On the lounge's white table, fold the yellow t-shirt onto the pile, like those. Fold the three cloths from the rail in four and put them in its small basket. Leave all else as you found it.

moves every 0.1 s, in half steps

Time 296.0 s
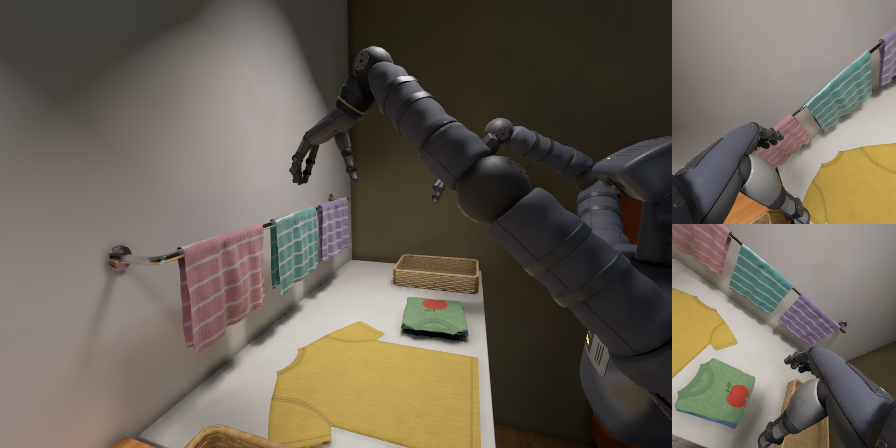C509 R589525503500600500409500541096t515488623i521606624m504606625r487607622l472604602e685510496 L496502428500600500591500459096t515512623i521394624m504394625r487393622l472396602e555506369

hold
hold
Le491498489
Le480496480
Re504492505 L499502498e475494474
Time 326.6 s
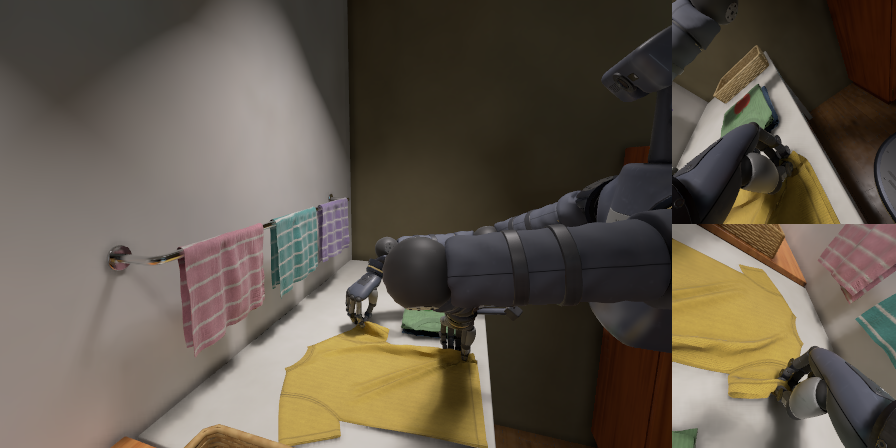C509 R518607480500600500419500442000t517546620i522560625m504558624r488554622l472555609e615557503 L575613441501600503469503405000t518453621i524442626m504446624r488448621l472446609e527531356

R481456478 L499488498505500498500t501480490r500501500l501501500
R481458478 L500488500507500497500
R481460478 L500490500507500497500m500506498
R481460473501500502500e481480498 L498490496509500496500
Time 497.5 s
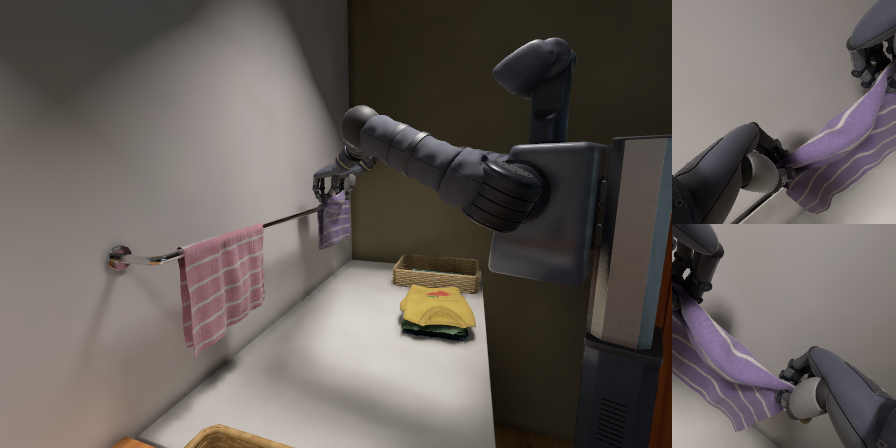C509 R506528590482598507405481524000t516543622i521557624m504558624r487555621l473556609e612495556 L489525545482598507586519453000t516461625i522447626m503451625r488455621l473452609e515476449

hold
R500500500
R500498500 L500498500
R500496500
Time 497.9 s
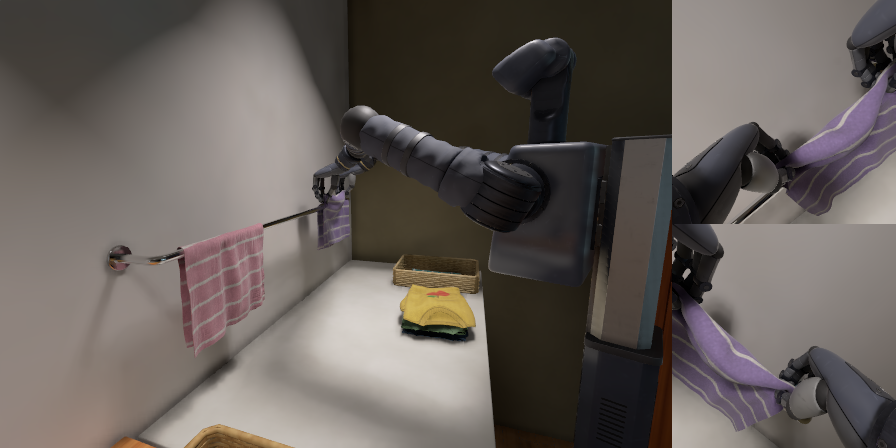C509 R506528590482598507405481524000t516543622i521557624m504558624r487555621l473556609e612495556 L489525545482598507586519453000t516461625i522447626m503451625r488455621l473452609e515476449

R501494497 L502496499
R501492497i499494498 L502494499
R504490498 L502492499
R504490498 L502492499
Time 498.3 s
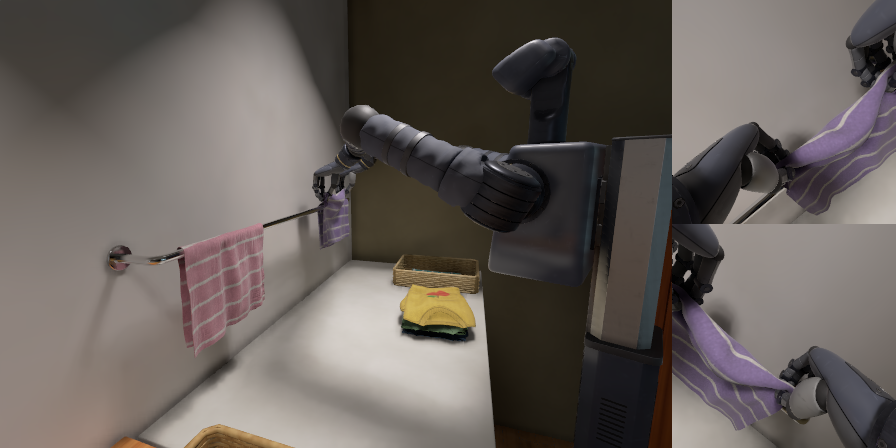C509 R507526590482598507405481524000t516543622i521557624m504558624r487555621l473556609e612494556 L490524545482598507586519453000t516461625i522447626m503451625r488455621l473452609e515475449

R504488498 L502490499
R502486499 L502488499
L502492499
hold
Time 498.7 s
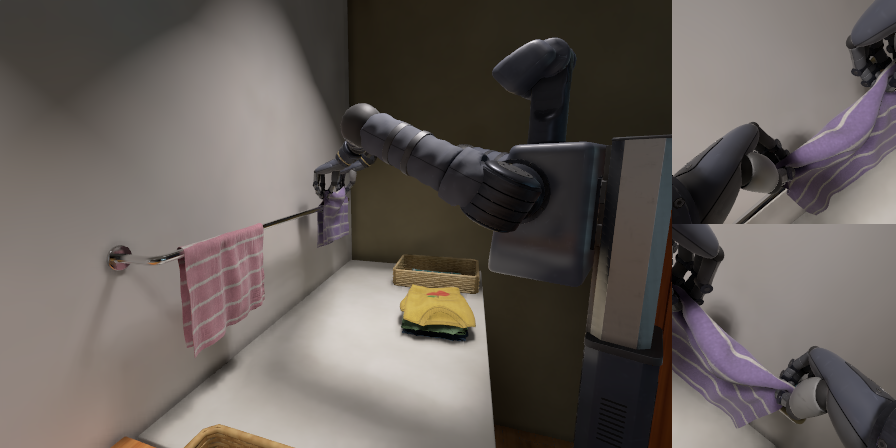C509 R507524590482598507405481524000t516543622i521557624m504558624r487555621l473556609e613493555 L490522545482598507586519453000t516461625i522447626m503451625r488455621l473452609e516475449

hold
hold
hold
hold
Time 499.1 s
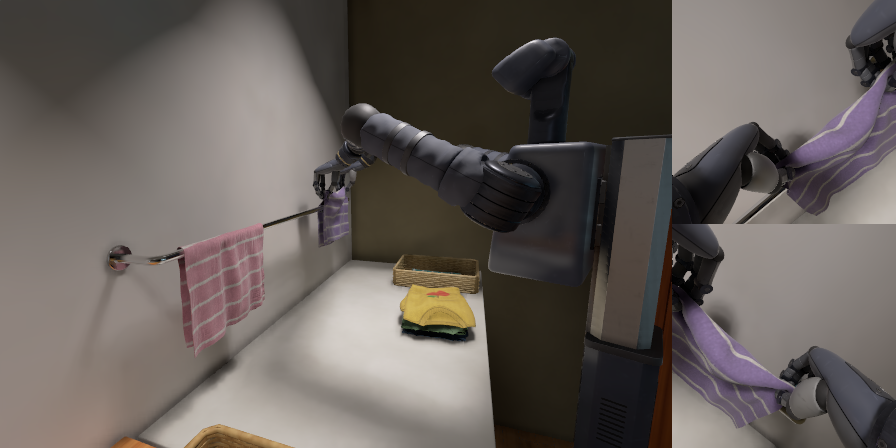C509 R507524590482598507405481524000t516543622i521557624m504558624r487555621l473556609e613493555 L490522545482598507586519453000t516461625i522447626m503451625r488455621l473452609e516475449

hold
hold
hold
hold
hold
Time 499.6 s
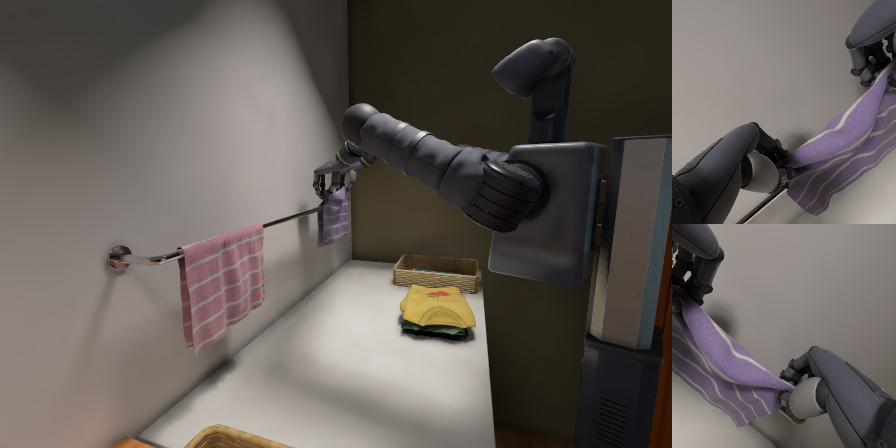C509 R507524590482598507405481524000t516543622i521557624m504558624r487555621l473556609e613493555 L490522545482598507586519453000t516461625i522447626m503451625r488455621l473452609e516475449

hold
R502496499 L501496497
R502486499t501512495i500492498m500497499 L501488497t501479492i498512495m501505497
R502472499 L501476497
R504456498501500502500 L503460497i498513495
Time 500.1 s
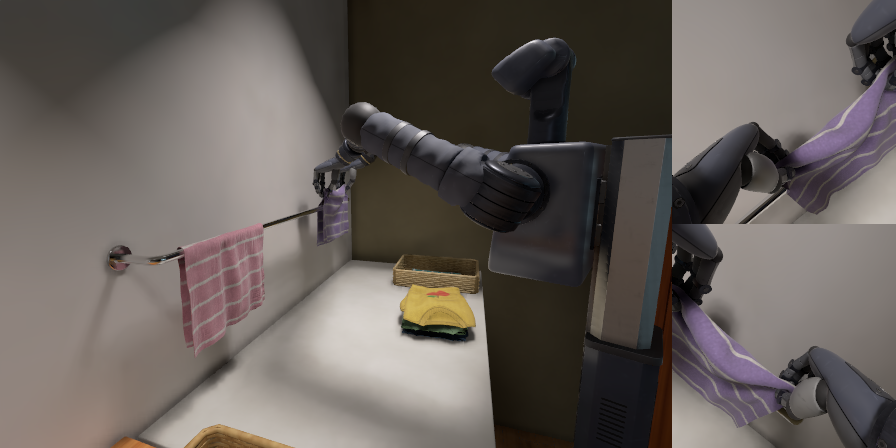C509 R507521590482598507405481524000t516543622i521557625m504557624r488555621l473556609e612492555 L490520545482598507586519453000t516460625i521447626m503451625r488455621l473452609e516474448

R505444498t501513495i499492497m500496499r500499500l500499500 L505448496501500502500t501479491
R510438498 L506442495e514476496
R511438495501500502500i499491497 L508444494501500502500e514476496
R511440495r500499500 L510442493e513476494
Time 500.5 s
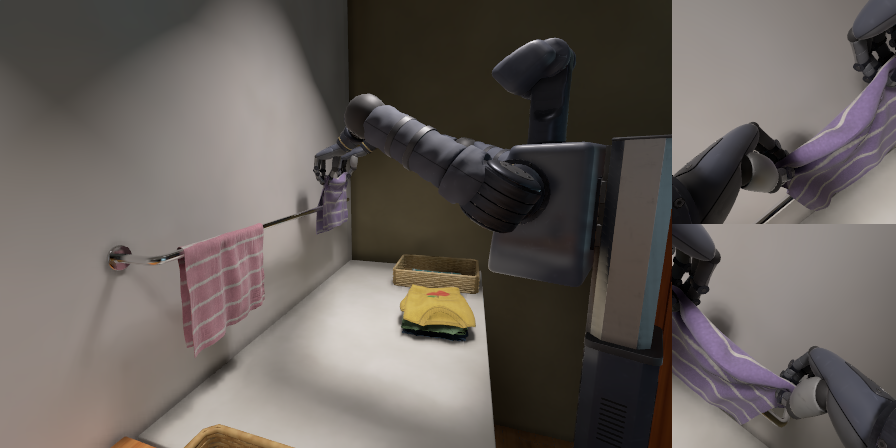C509 R509507589481598508405479524000t515544622i520557625m504557624r488554621l473555609e613486553 L491507543481598507586520453000t516460625i520447626m503451625r488455621l473452609e519468447

R513440494t502513495l500499500 L513442494e514478496
R516440493m501496499 L514442492e515478495
R521442493r500499500 L519444489e517478494
R525446488t502514494i500490496 L526446486e516474491
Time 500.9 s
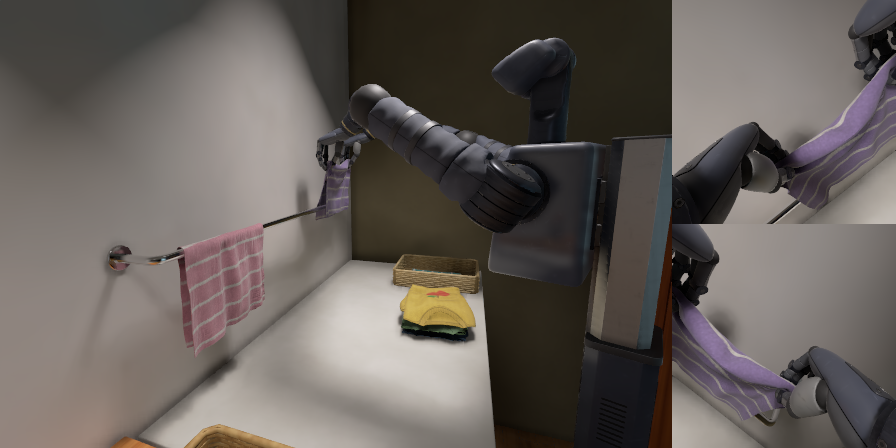C509 R513495588481598508405479524000t515544623i520557625m504557625r487553621l473555609e614480552 L495495542481598508586520453000t516460625i520447626m503451625r488455621l473452609e522463445

R532452483 L532452483e514474487
R539472476m500495498 L539472474e505474478
R544492467 L543490465e497476469
R542504457 L542502457500498500500e491478460
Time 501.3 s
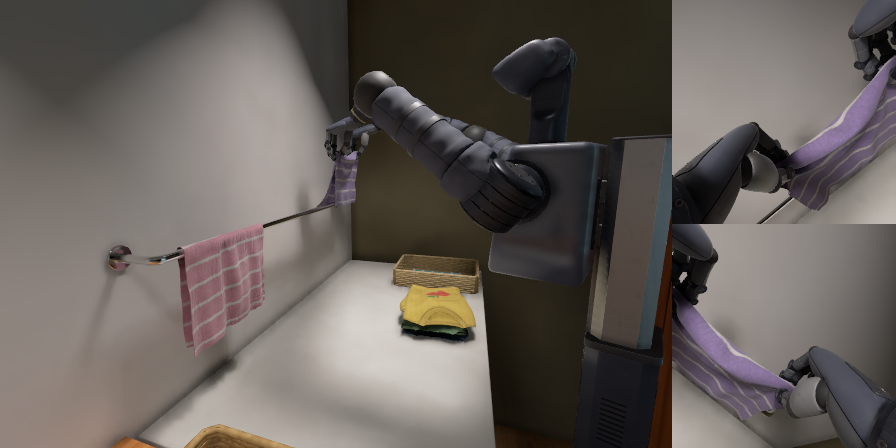C509 R520490583481598508405479524000t516544622i521557625m504556625r488552621l473555609e623478554 L502490537481598508586521453000t516460625i520447626m503451625r488455621l473452609e523459441

R535506451m500496498 L537506450e488480459
R529508447 L530508445e486484456
R523508444e542492505 L525510445e486486454
R518514443e537494503 L518516443498502501500e483490453
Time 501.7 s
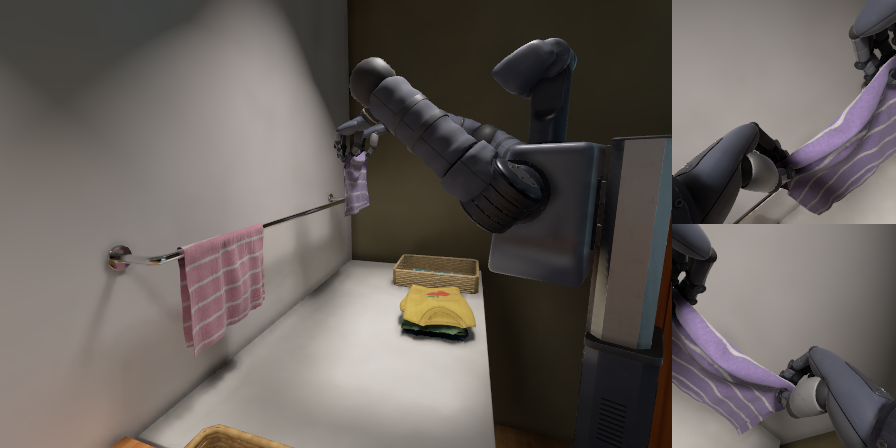C509 R527492572480598508405479524000t516544622i521557625m504556625r488552621l473555609e634477557 L509492526480598508586521454000t516460625i520447626m503451625r488455621l473452609e520455432

R512520444499500503500e528498503 L512520444e480494452
R506526445e521500503 L506524445499502503500e479498453
R499530445 L502528446e479500453
R498530446 L498532446500502500500e479504453
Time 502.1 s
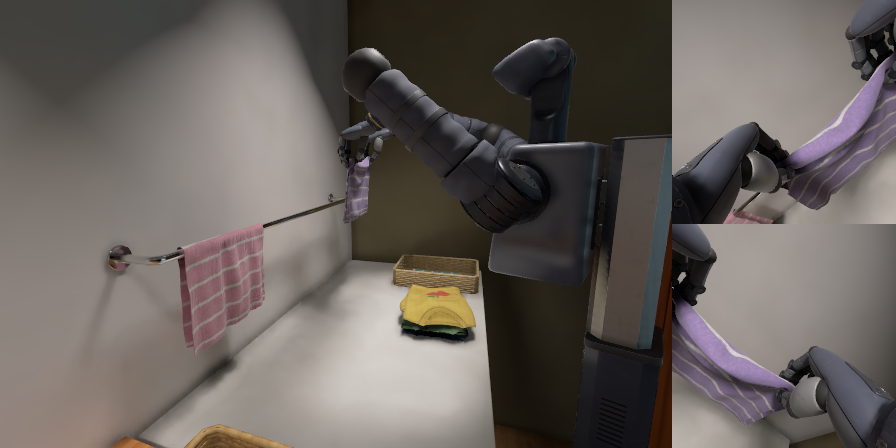C509 R528498559479598508405478524000t516544622i521557625m504556625r488552621l473555609e639476557 L511498513478597508585523453000t516460625i520447626m503451625r488455621l473452609e515455419

R496532447501502502500 L496532447500502500500e479506454
R494532448 L496532447499502503500e478508457
R495532450 L494532448499502503500e480510456
R494530452498500501500 L494530452e482510460
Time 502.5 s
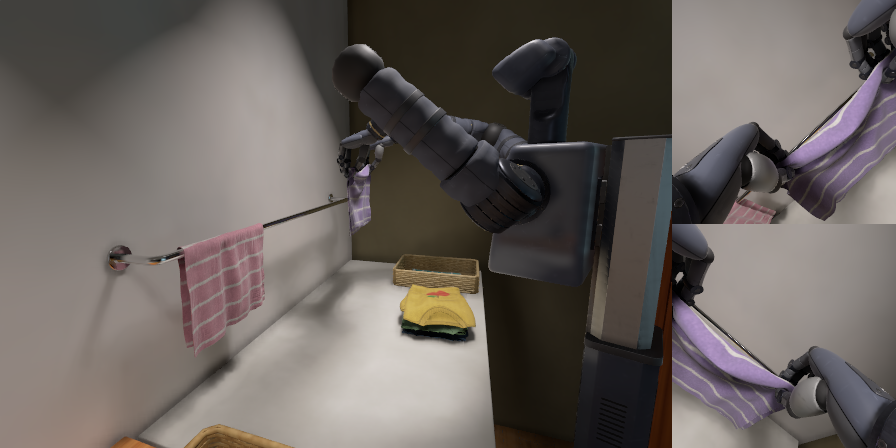C509 R528504550478597509406477525000t516544622i521557625m504556625r488552621l473555609e639476557 L510504503477597508584524451000t516460625i520447626m503451625r488455621l473452609e511456412

R494526457 L494526459500502500500e486510465
R494520468 L495520469e490508474
R497514479501500502500 L497514479e493506484
R500506491 L500506489e497504493
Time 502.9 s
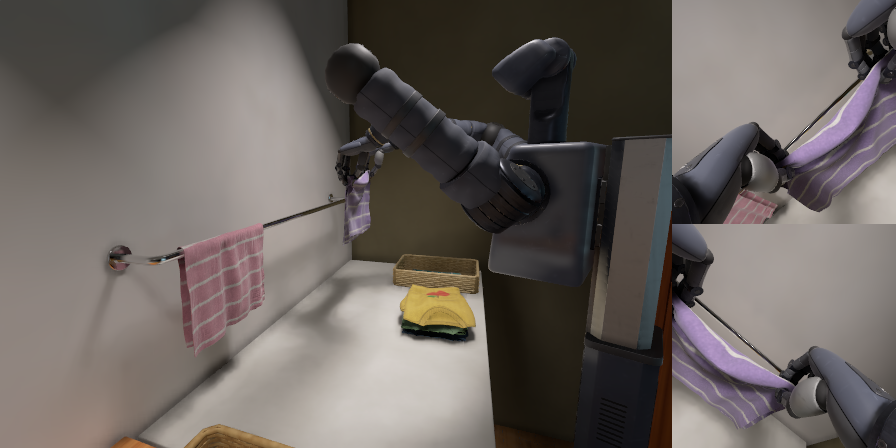C509 R526508542477597508406476525000t516544622i521557625m504556625r488552621l473555609e637476557 L509508496477597509584524451000t516460625i520447626m503451625r488455621l473452609e509458405

Le499502498
hold
hold
hold
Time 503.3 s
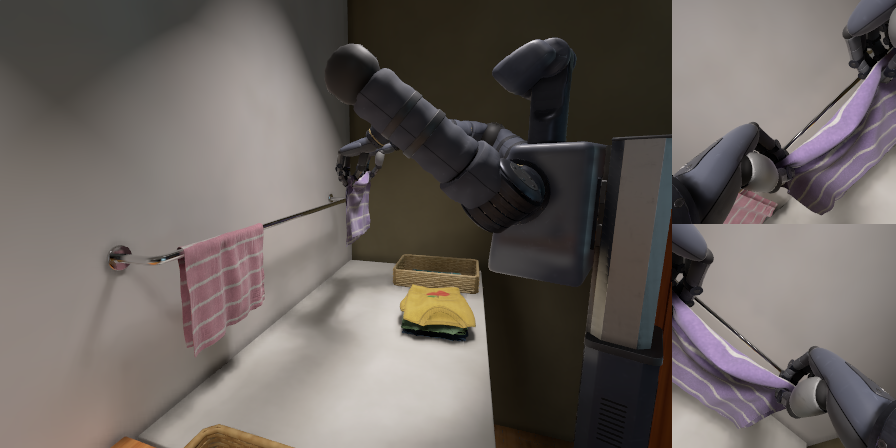C509 R527508542477597508406476525000t516544622i521557625m504556625r488552621l473555609e637476557 L509509496477597509584524451000t516460625i520447626m503451625r488455621l473452609e509458405

hold
hold
R500500500
hold
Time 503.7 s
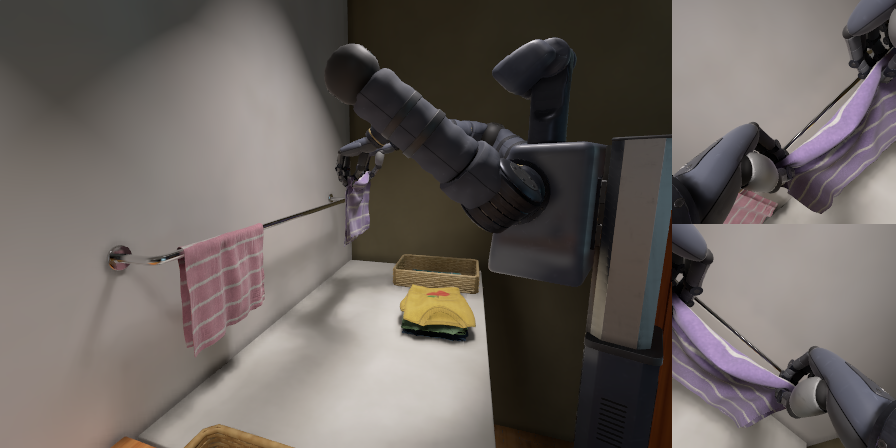C509 R527508542477597508406476525000t516544622i521557625m504556625r488552621l473555609e637476557 L509509495477597509584524451000t516460625i520447626m503451625r488455621l473452609e509458405

hold
hold
hold
hold
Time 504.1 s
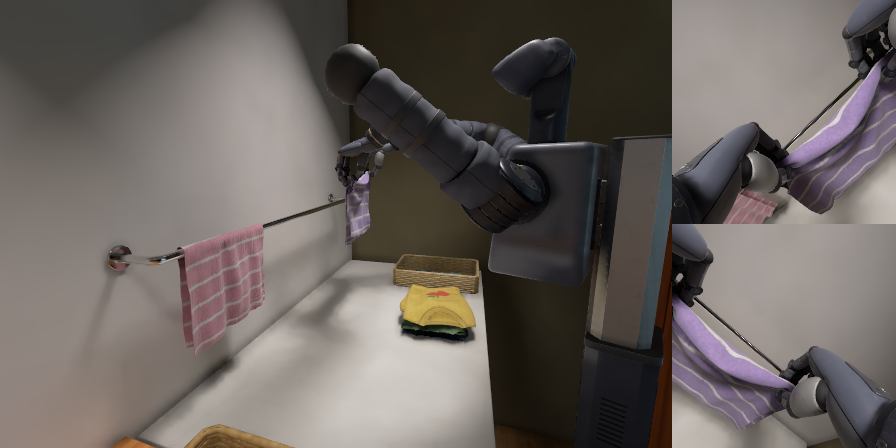C509 R527508542477597508406476525000t516544622i521557625m504556625r488552621l473555609e637476557 L509509495477597509584524451000t516460625i520447626m503451625r488455621l473452609e509458405

hold
B500500502
B500500511
B500500525
R498500496 L498500496 B500500540
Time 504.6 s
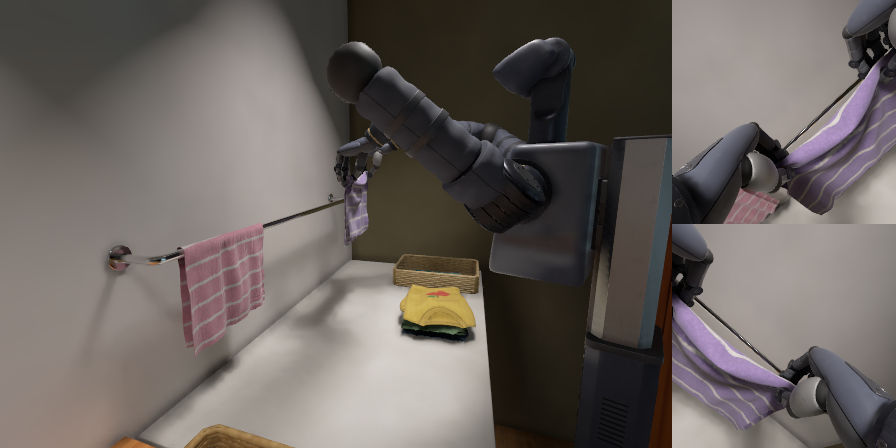C509 R523508539477597507406476522000t516544622i521557625m504556625r488552621l473555609e633476557 L508508492477597508585524453000t516460625i520447626m503451625r488455621l473452609e510458401

R495500494 B500500553
B500500563
L498498496 B500500570
B500500573
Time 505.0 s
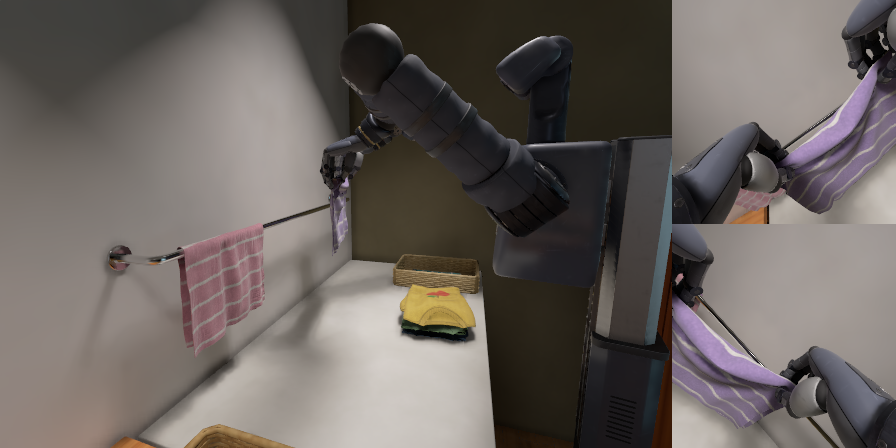C509 R505509519476597503403476505000t516544622i521557625m504556625r488552621l473555609e610476557 L498509470476597504592524469000t516460625i520446626m503451625r488455621l473452609e516458381

B500500574
L502500499m501506497 B500500571
B500500566
B500500558
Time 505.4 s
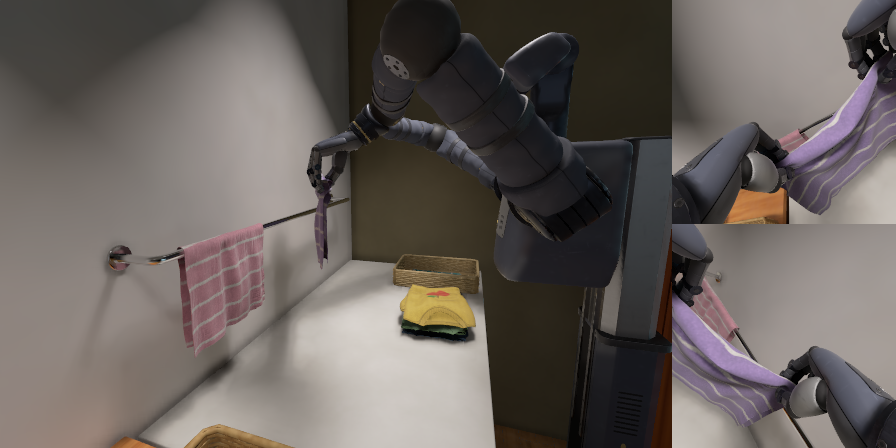C509 R489509492476597498404476484000t516544622i521557625m504556625r488552621l473555609e584476551 L492508443476597499597524489000t516460625i520446626m504451625r488455621l473452609e529458360

B500500547
B500500533
L502500504 B500500518
R502500505 L501500506
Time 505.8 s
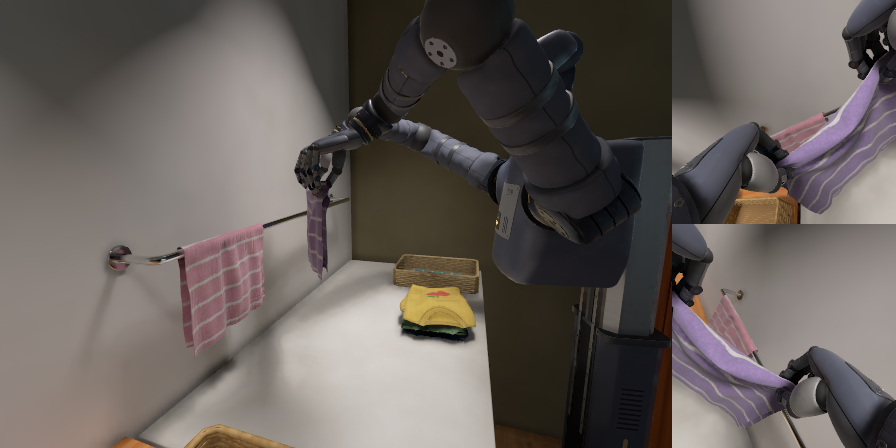C509 R483508477476597496406476474000t516544622i521557625m504556625r488552621l473555609e571476546 L492509428476597496597524500000t516460625i520446626m504451625r488455621l473452609e537458350

hold
hold
hold
hold
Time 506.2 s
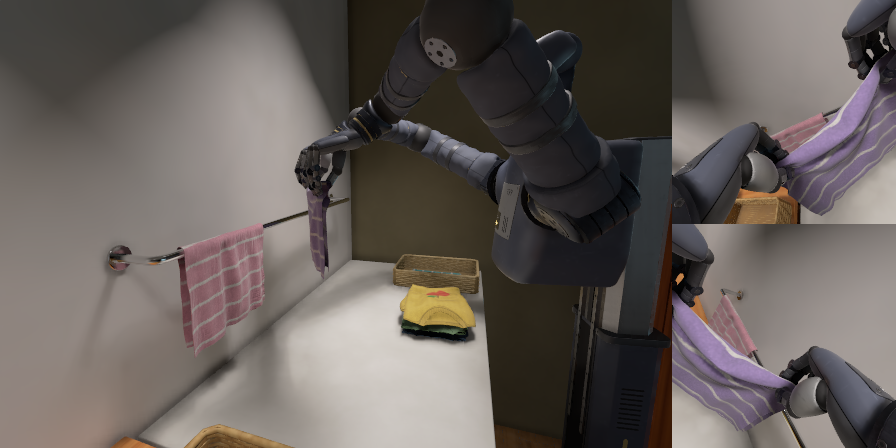C509 R483509478476597496406476474000t516544622i521557625m504556625r488552621l473555609e571476547 L492509429476597496597524499000t516460625i520446626m504451625r488455621l473452609e537458351

L502488499
hold
hold
hold
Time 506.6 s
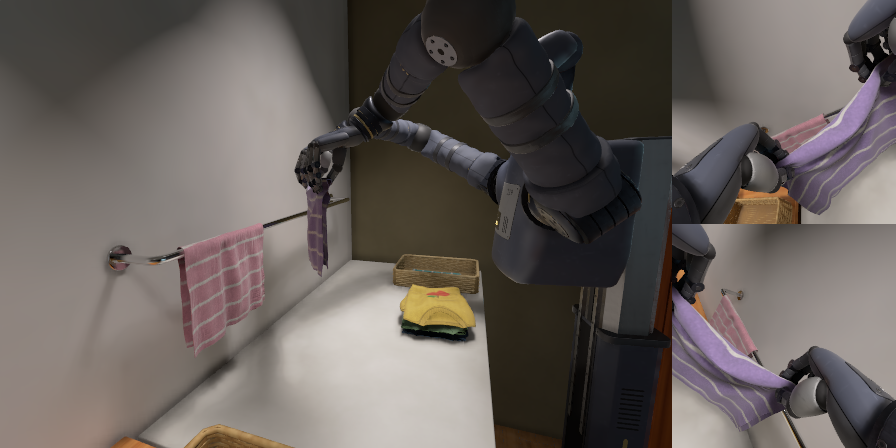C509 R483509478476597496406476474000t516544622i521557625m504556625r488552621l473555609e571476547 L492507429476597496597524499000t516460625i520446626m504451625r488455621l473452609e537458351

hold
hold
hold
hold
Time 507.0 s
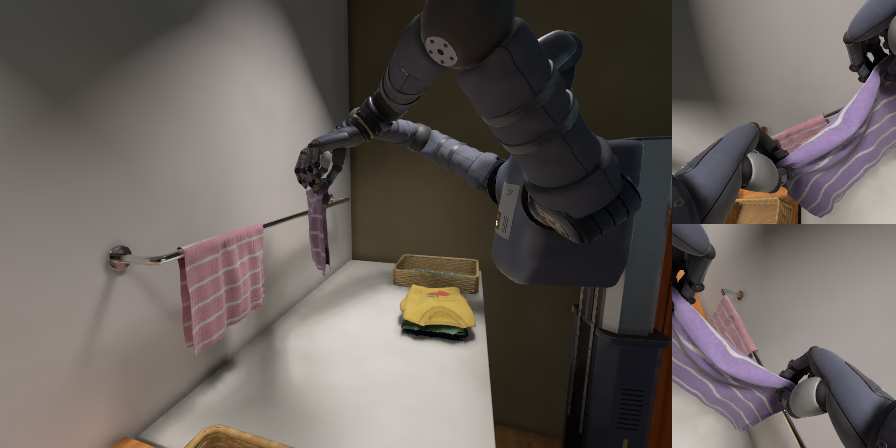C509 R483509478476597496406476474000t516544622i521557625m504556625r488552621l473555609e571476547 L492507429476597496597524499000t516460625i520446626m504451625r488455621l473452609e537458351

L500500500
hold
hold
hold
hold
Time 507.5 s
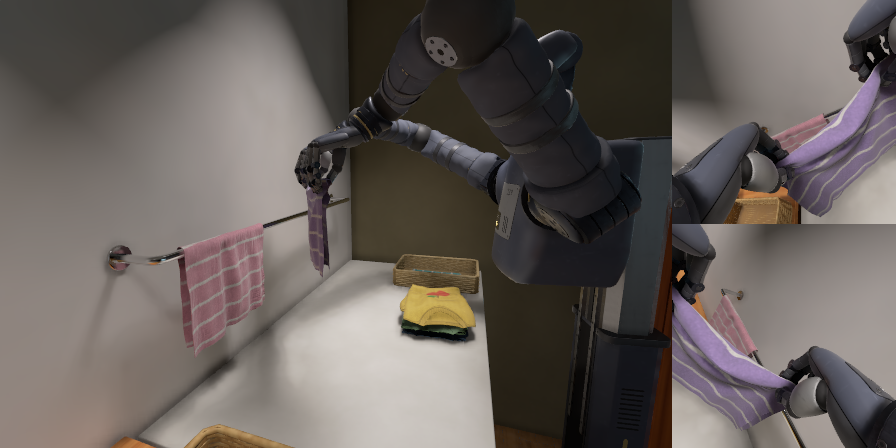C509 R483509478476597496406476474000t516544622i521557625m504556625r488552621l473555609e571476547 L492507429476597496597524500000t516460625i520446626m504451625r488455621l473452609e537458351

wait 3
R499510498 L500510496
R498522495 L499522494
R496536491 L496536491
R494544487 L492546488
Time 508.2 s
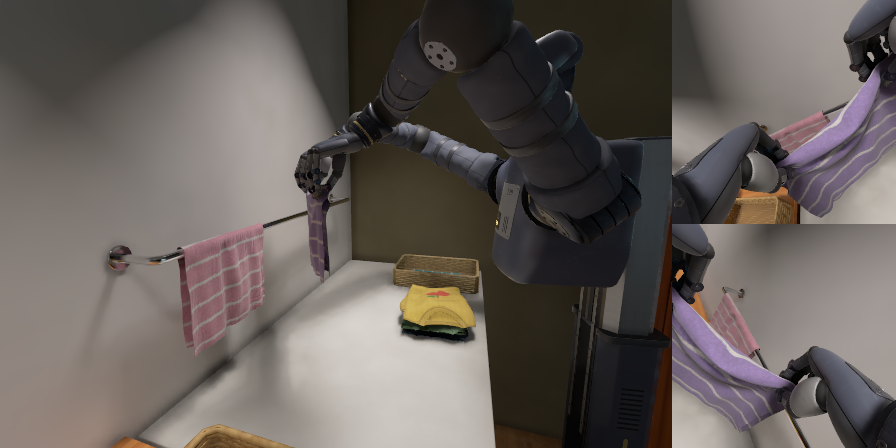C509 R483513477476597496406476474000t516544622i521557625m504556625r488552621l473555609e570477547 L492511428476597496597524500000t516460625i520446626m504451625r488455621l473452609e536460350

R492550488500502500500 L492550488500502500500
R493550490 L494548487e488520492
R495550489 L496548486e489518494
R495548489 L496548486e488520497
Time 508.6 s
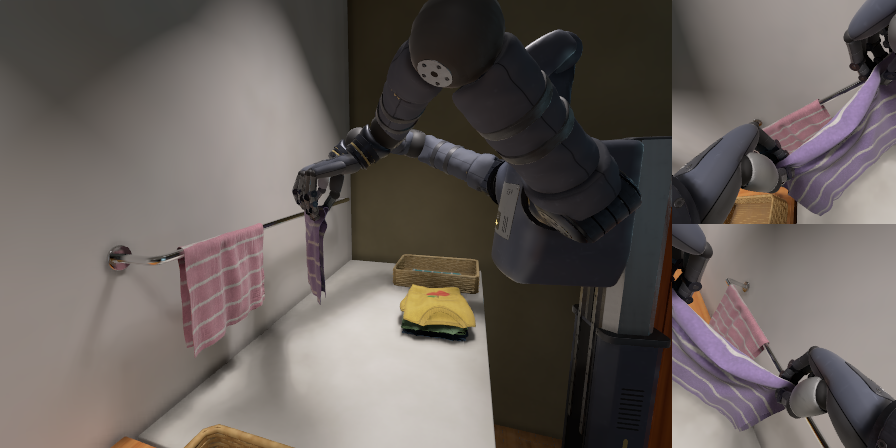C509 R481523474476597496406476475000t516544622i521557625m504556625r488552621l473555609e567481546 L490522425476597496597524499000t516460625i520446626m504451625r488455621l473452609e533464348

R495548489 L494550487e488522497
R495548489 L494550487e488522497
R494550487498502501500 L494550487498502501500e486524498
R495550489 L496548486e488524497
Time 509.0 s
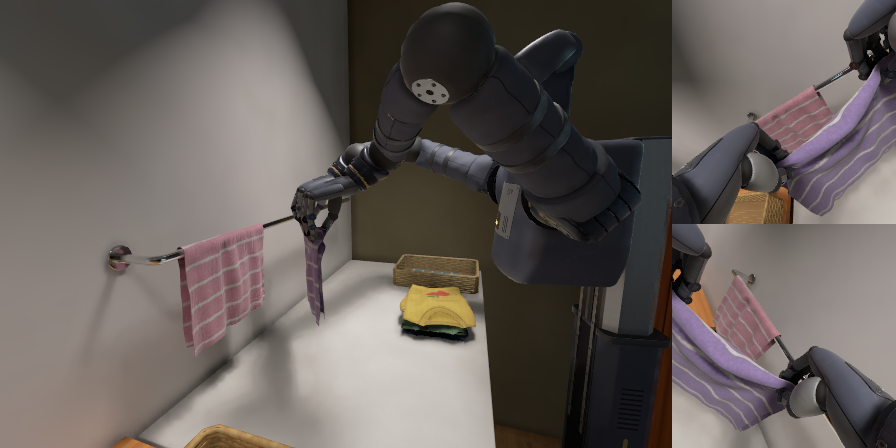C509 R480534472476597496406475476000t516544622i521557625m504556625r488552621l473555609e563486545 L489533423476597496597524498000t516460625i520446626m504451625r488455621l473452609e530469346

R495550489 L496548486e488526497
R495548489501500502500 L495548489e487524499
R495548489 L495550489e487526499
R496550491500502500500 L495550489e487528499
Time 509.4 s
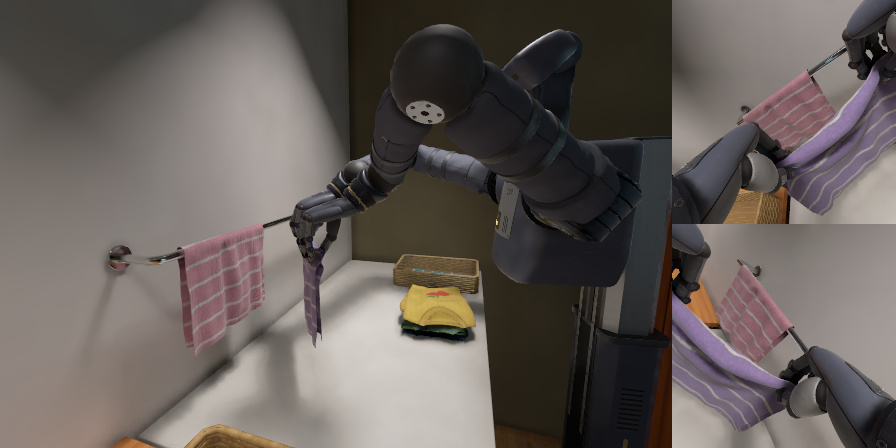C509 R479544470475597496406475476000t516544622i521557625m504556625r488552621l473555609e560491544 L488543420476597496597524497000t516460625i520446626m504451625r488455621l473452609e528474346

R496550491 L495550489501502502500e488526503
R496548491 L495548489e488526503
R497550493 L498550490e486530504
R498550495499502503500 L499550492e484542498
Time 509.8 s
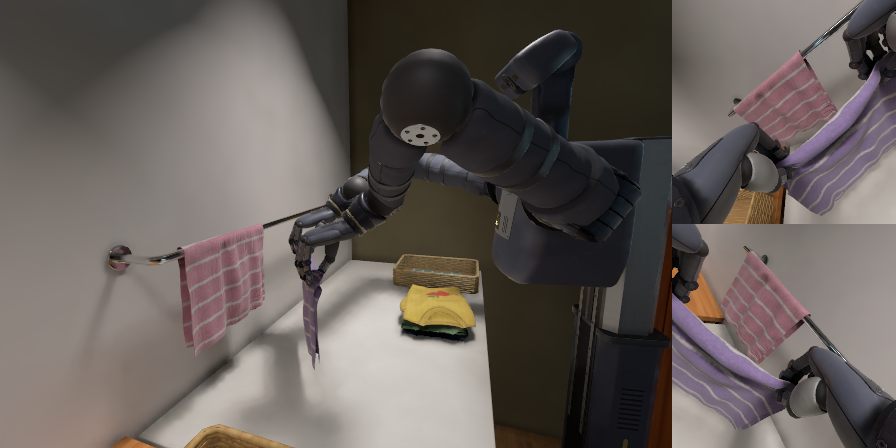C509 R478555468475597496406475477000t516544622i521557625m504556625r488552621l473555609e556497542 L487554418475597496597525497000t516460625i520446626m504451625r488455621l473452609e525480345

R498550496 L498550495498502501500e481554498
R501552497 L498550496e483552501
R502550499 L504550498e485538511
R507550501 L507550501e486536508
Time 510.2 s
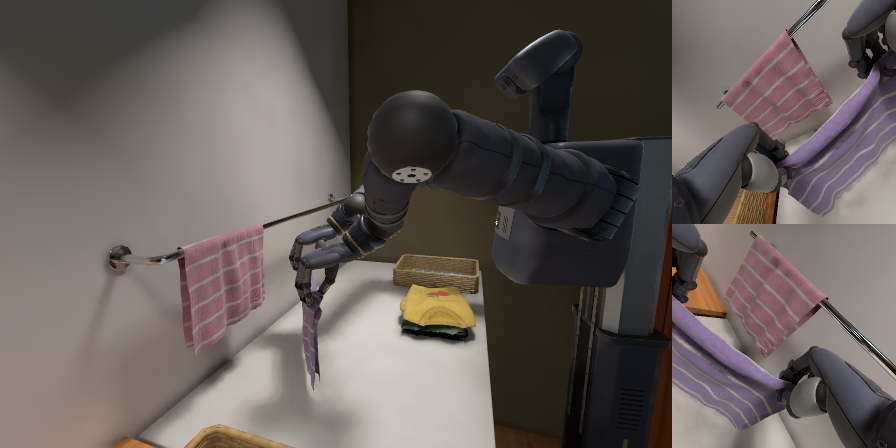C509 R478566467474597496406474478000t515544622i521557625m504556625r488552621l473555609e555504541 L487565417474597495597525496000t516460625i520446626m504451625r488455621l473452609e521489345

R512548503 L512548503e486550502
R517548503 L517548503e486548504
R519544502 L521546502e488536512
R526544504 L526544504e489530518
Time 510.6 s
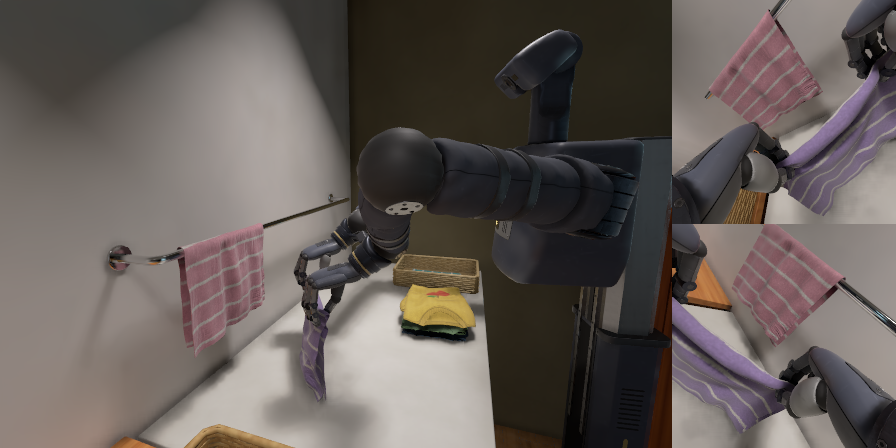C509 R481576468474597496406474478000t515544622i521557625m504556625r488552621l473555609e555511542 L490575418474597495597525496000t516460625i520446626m504451625r488455621l473452609e518499347

R534538507 L534536507501500502500e489528518
R541532508499500503500 L540530506e489526520
R542528505 L543530507499500503500e487528525
R542532505 L542532505499500503500e488528532
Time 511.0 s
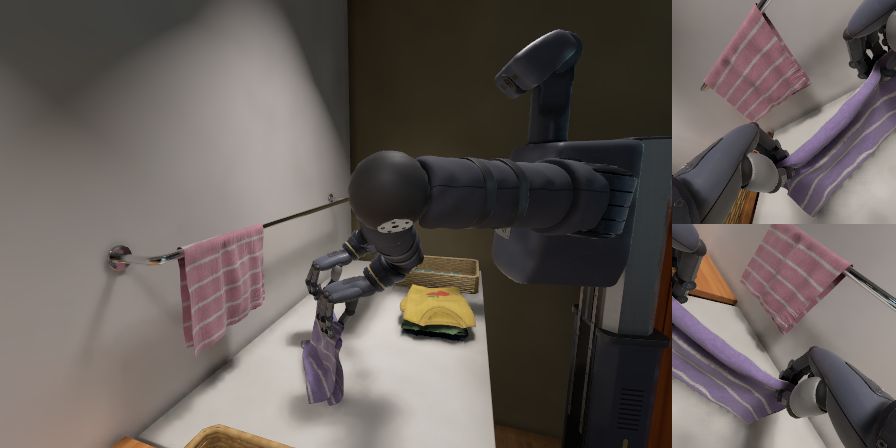C509 R489584469473596495406472478000t515544622i521557625m504556625r488552621l473555609e559517546 L498583419473596496596527496000t516460625i520446626m504451625r488455621l473452609e516505352

R540534506501500502500 L540532506499500503500
R538532507499500503500 L538532507499500503500
R540532506499500503500e519526513 L540534506
R540532506499500503500e518524511 L540534506499500503500
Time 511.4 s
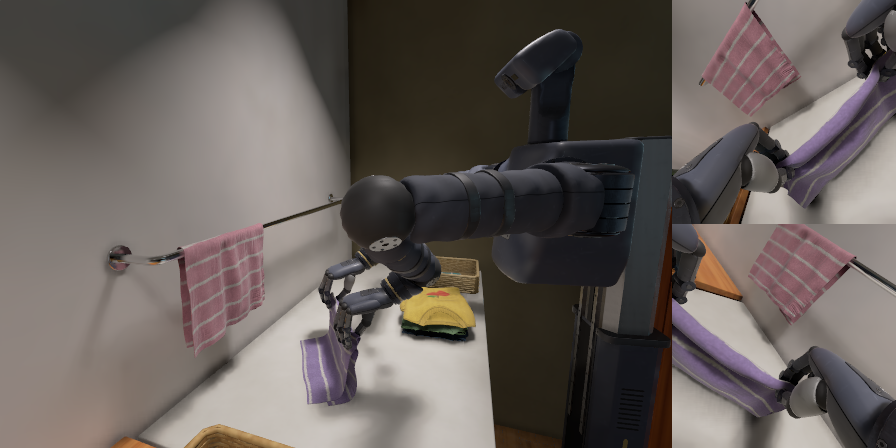C509 R497591471471596495407471478000t515544622i521557625m504556625r488552621l473555609e563523549 L506590421471596495596529496000t516460625i520446626m504451625r488455621l473452609e514512358

R540534506499500503500e520528511 L540532506
R538534507499500503500e522530510 L540532506499500503500
R538534507500500504500e521530508 L538534507500500504500
R538534507 L538536507500500504500
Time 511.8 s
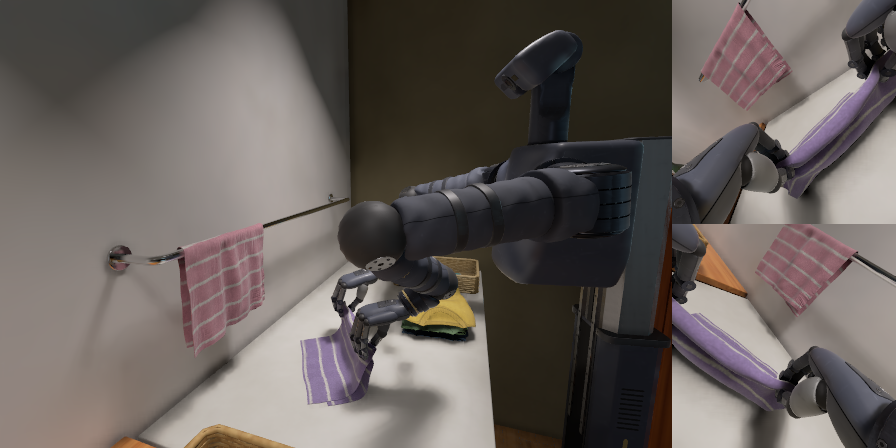C509 R505598472469595494408468478000t515544622i521557625m504556625r488552621l473555609e567529551 L514597422469595495595531496000t516460625i520446626m504451625r488455621l473452609e513521366

R538536507500500504500 L538536507500500504500
R539536504500500504500 L538534507498500505500
R540534506499500507500 L540534506499500507500e510552542
R538534507498500510500 L540534506500500509500e513550547
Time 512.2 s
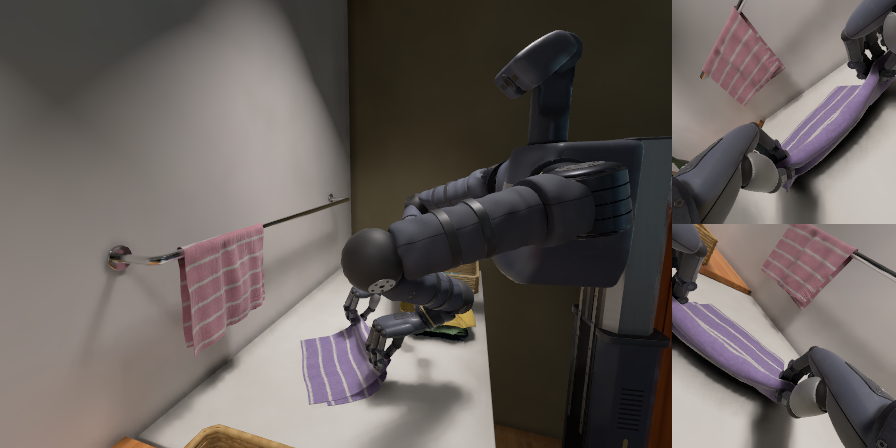C509 R513605473465594494409465479000t515544622i521557625m504556625r488552621l473555609e573536553 L522604423465593494594535495000t516460624i520446626m504451625r488455621l473452609e514532374

R536532506500500509500 L538532507499500507500e510528570
R533526505501500506500 L534528507498500505500e506488609
R526518504500500504500 L524518504e509474606
R520512504 L514510502499500503500e511482572
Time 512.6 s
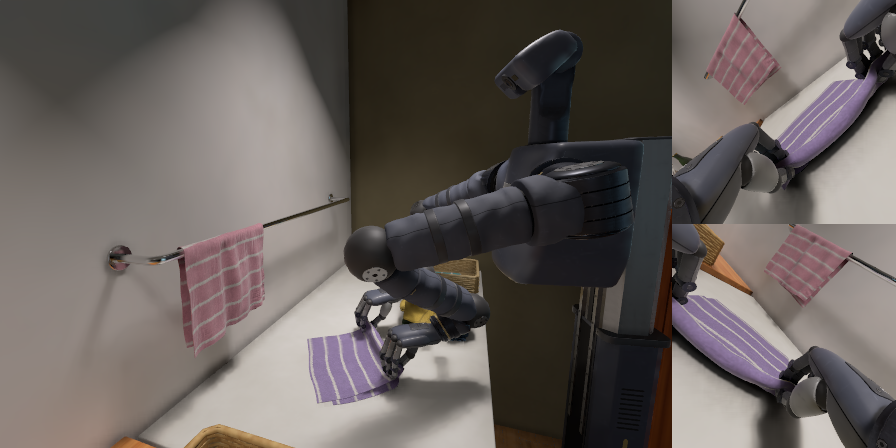C509 R520611475460592494411460479000t515544622i521557625m504556625r488552621l473555609e578542554 L529610425460592494592539495000t516460624i520446626m504451625r488455621l473452609e515533392

R510506502498500501500 L508504499e509494533
Le503502512
R499500498
hold
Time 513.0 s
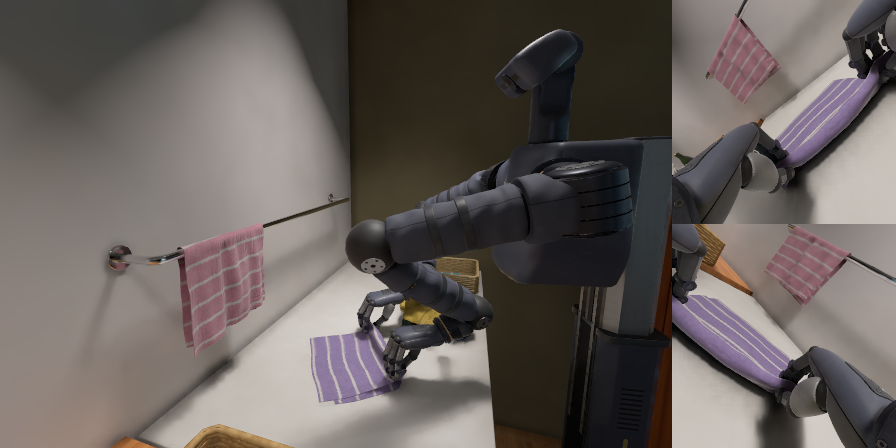C509 R521612475460591493411459479000t515544622i521557625m504556625r488552621l473555609e580542555 L530610425460591493592540495000t516460624i520446626m504451625r488455621l473452609e516532396

hold
R503498501502500495500 L503510501500500496500
R504498500502500490500t501508497i499493498m500498499r500502500l499502501 L504510500500500491500t501484494i500510496m501503498r500497500l500498500e495504480
R506500499501500488500t500497500i500499499m500502500r500506500l499506501 L504502500501502488500t500498498i500500498m500494499r499490501l499492500e493500470
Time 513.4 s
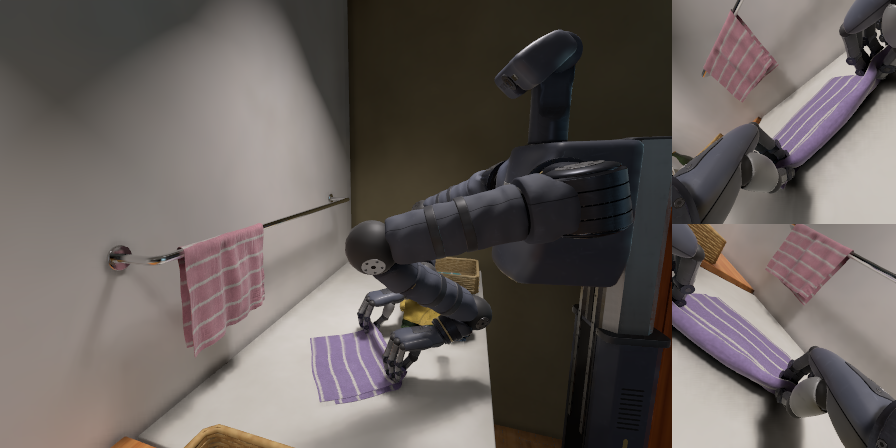C509 R522612475463593494410463479000t515544622i521557625m504556625r488553621l473555609e579541555 L531612425463593493593537495000t516460625i521446626m504450625r488455621l473451609e516532395

R506500499501500488500t500490502i500504500m500505501r500508500l500506500 L504498500501502488500t499501500i500498499m500494500r500493500l500491500
R505498502501500488500t500485502i500507500m500508501r500508500l500509500 L506498499501502488500t499511500i500487500m500489499r500485501l500488500e495500469
R505498502501500488500t500489502i500506501m500505501l500505500 L507498501501502488500t499508501i500495500m500493501r500493500l501494500
R504498500503500488500t500490501i500507501m500506500r500508500l500508500 L506500499501502488500t500512500i500490500m500489500r500487500l501492500e496502467
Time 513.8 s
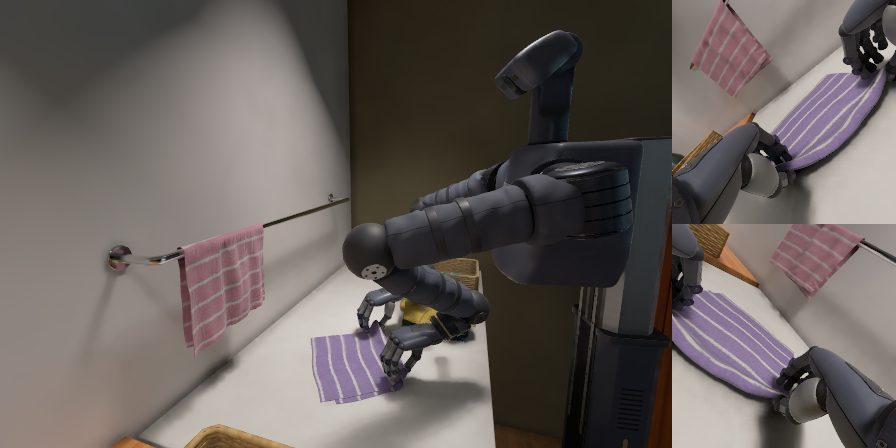C509 R523612475471596495407471478016t515531624i521562625m504563625r488561621l472564609e577539555 L532612425471596495596529494013t515467624i521438626m504440625r487441622l473439609e514532389

R506498499503500488500t500496500i500503500m500503500r500505500l500504500 L505498502503502488500t500503500i500499500m500496501r500495500l500495500
R506498499501500488500t500494500i500506500m500506500r500507500l500507500 L504500500503500488500t500508500i500493500m500492500r500490500l500489500e498502466
R507498501501500488500t500498500i500502500m500502500r500502500l500503500 L505498502501502488500t500502500i500498500m500497500r500497500l499495500e498502466
R505500502501500488500t500494500i500507500m500507500r500507500l500507500 L506500499501502488500t500508500i500492500m500492500r500492500l500491500
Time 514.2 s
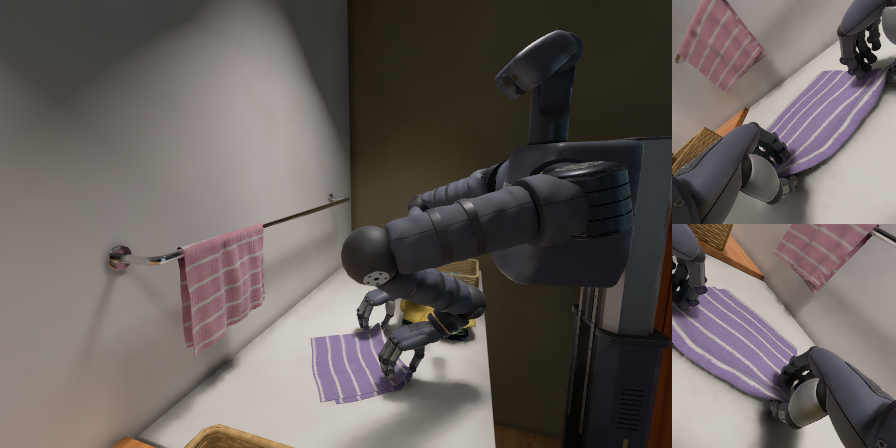C509 R525611475480598496405479478027t515526625i521568625m504568625r487569621l472571610e575536555 L534611426480598497598520493026t515474624i521433626m504432625r487432621l473430609e514532382

R505498502503500488500t500495500m500505500r500505500 L507498501501502488500e499502468
R512490501503502488500 L512488501501502487500e501504462
R515476500502504486500 L514476502502504486500
R512456501501506487500e488460503 L512456501502506486500
